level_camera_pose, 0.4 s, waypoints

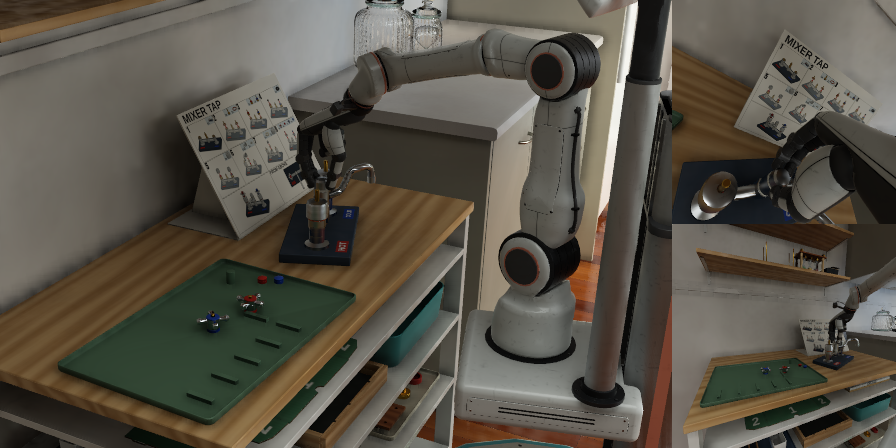R -23 720 1899, 0 100 0, -76 0 66, 20, tips 19 43 176, 34 83 178, 9 85 178, -14 61 79, -31 59 72. Base. Camera 857, 1 40 92, 100 -1 0
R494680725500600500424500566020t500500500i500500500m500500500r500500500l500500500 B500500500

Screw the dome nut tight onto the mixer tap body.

R495680725501600499435501576006t507534488i496482493m499480491l501500500
